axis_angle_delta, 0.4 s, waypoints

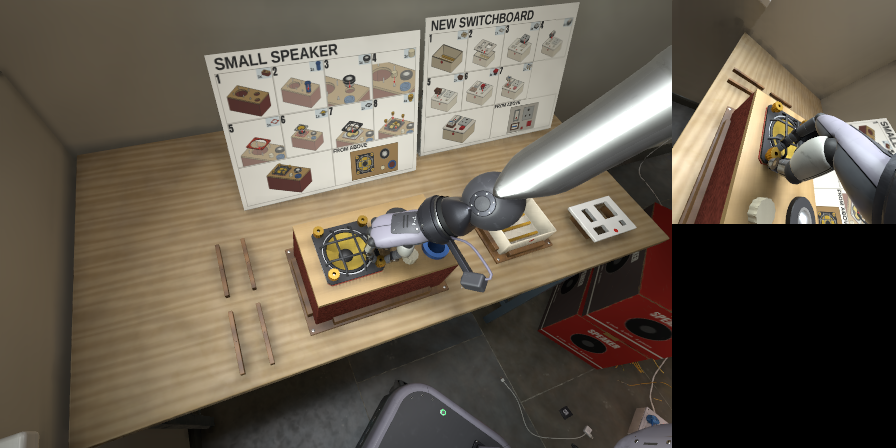R 454 -110 143, 1 0 -100, 90 43 1, 4, tips 10 27 104, 13 49 105, 6 38 52, -8 36 47. Base. Camera 416 149 630, 23 -47 -85, -82 -57 9

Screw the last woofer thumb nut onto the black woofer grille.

position: 0.0 0.0 0.0; rotation: 0.31 0.28 -0.91 0.8; gripper: 0.0; thumb: 1.2 3.2 -1.7; index: 0.7 -2.9 -1.7; middle: 0.0 0.0 0.0; ring: 0.0 0.0 0.0
base: 0.0 0.0 0.0
